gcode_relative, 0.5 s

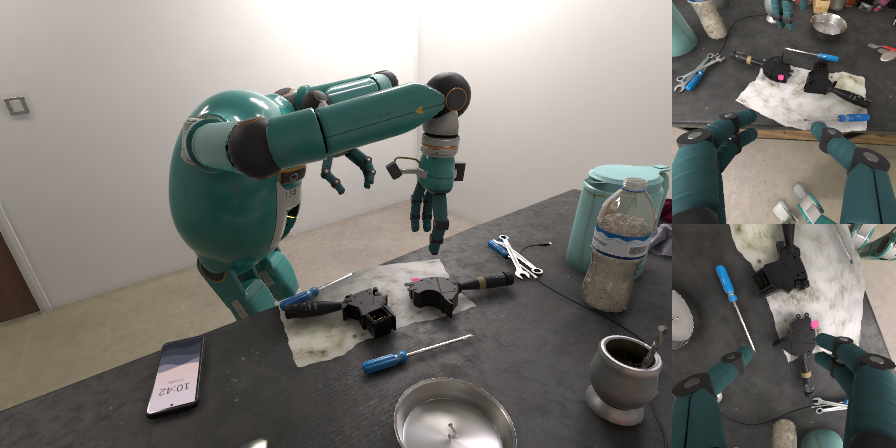R 547 -350 175, -9 -4 -99, -32 95 -1, 69, tips 0 -43 145, 12 42 147, -12 43 147. L 364 -149 194, 50 -50 -71, -70 -71 1, 59, tips 0 39 146, 12 -38 146, -12 -38 147. Camera 582 -973 493, -28 86 -42, 96 28 -8

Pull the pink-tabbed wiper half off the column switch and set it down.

M2
